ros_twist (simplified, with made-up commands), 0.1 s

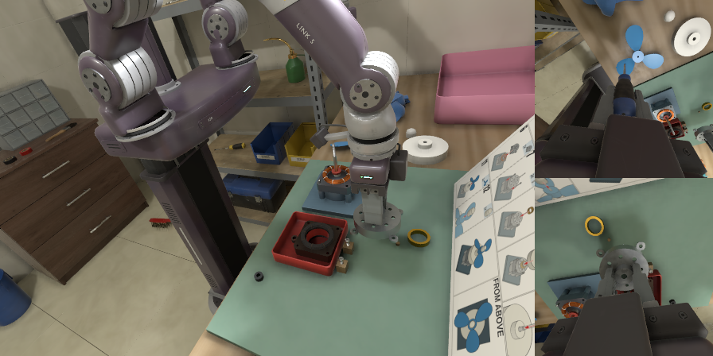R 512 -170 127, 2 0 -100, -1 -100 0, 28. L 352 243 256, 0 0 -100, 77 -63 0, 29. Base. Camera 584 -545 497, -49 66 -57, 87 43 -24

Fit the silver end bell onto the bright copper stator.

right_twist: {linear: {x: -0.117, y: 0.145, z: 0.126}, angular: {x: 0.00, y: 0.00, z: 0.00}}
right_gripper: {position: 0.000}
left_twist: {linear: {x: 0.000, y: 0.000, z: 0.000}, angular: {x: 0.00, y: 0.00, z: 0.00}}
left_gripper: {position: 0.000}
cmd_vel: {linear: {x: 0.000, y: 0.000}, angular: {z: 0.00}}
